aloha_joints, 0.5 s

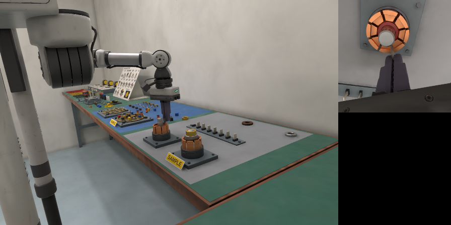R joints -95 94 94 128 89 85 119, 564 195 82, 0 0 -100, -46 89 0, 1. Torso joints 614. Base. Camera 224 -599 305, 40 89 -23, 90 -42 -8
[-1.655, 1.645, 1.632, 2.235, 1.549, 1.480, 2.082, 0.01, 0.614, 0.000, 0.000, 0.000]

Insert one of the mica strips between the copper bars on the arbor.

[-1.652, 1.625, 1.674, 2.233, 1.590, 1.458, 2.079, 0.00, 0.614, 0.000, 0.000, 0.000]
